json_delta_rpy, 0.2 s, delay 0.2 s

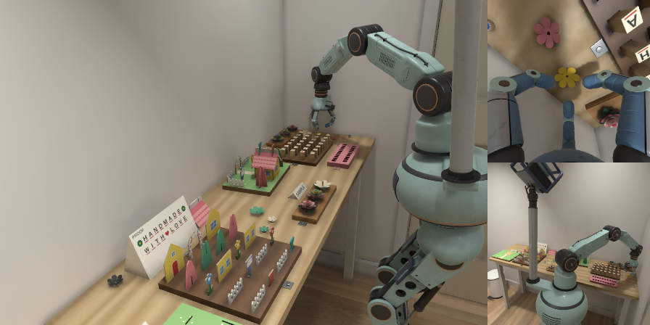R 467 -442 49, 0 0 -100, 94 34 0, 44, tips 0 -30 133, 26 15 133, -26 15 133. Base. Camera -3 1241 616, 43 -81 -39, -89 -45 -5

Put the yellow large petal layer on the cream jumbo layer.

{"arm": {"position": {"x": 0.9, "y": -3.1, "z": -7.0}}}
